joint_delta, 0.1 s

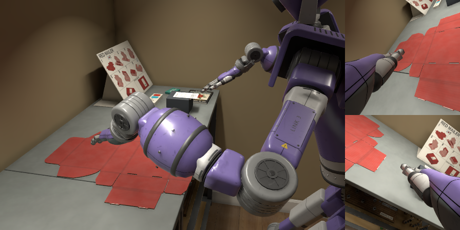R joints -2 55 31 133 57 -74 19, 374 -351 921, -2 5 -100, 100 6 -2, 30, tips 56 104 74, 27 145 95, 4 153 102, -17 145 97. L joints 38 60 3 104 80 -72 -24, 489 355 952, 7 -5 -100, -81 57 -9, 30, tips 56 -104 74, 27 -145 95, 4 -153 102, -17 -145 97. Torso joints 430. Base. Camera 97 992 1385, 34 -86 -37, -93 -36 0

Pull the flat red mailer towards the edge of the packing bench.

R594480430434522491426499t500500501i500500500m500499501r500500500 L500499500499500500499499t499499500i500500500m500501499 B500500500
